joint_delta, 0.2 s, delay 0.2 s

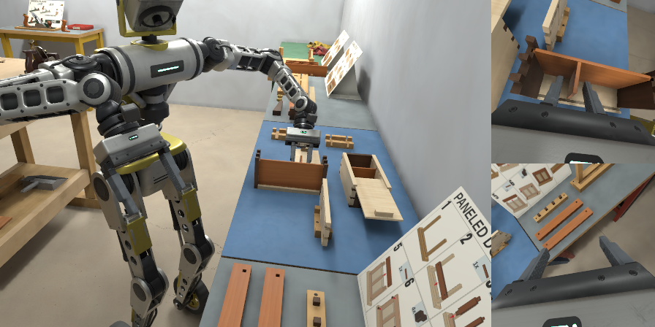R joints 78 84 -67 128 -113 71 47, 451 -332 255, 64 0 -77, 0 -100 0, 96. L joints 35 79 -59 110 108 -36 129, 420 260 73, 35 -61 -71, -86 -51 1, 38. Torso joints 457. Base. Camera 905 -675 611, -53 71 -46, 79 62 4

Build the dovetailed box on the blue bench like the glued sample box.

R500499500499500500500500 L523547540518553447500500 B500500500
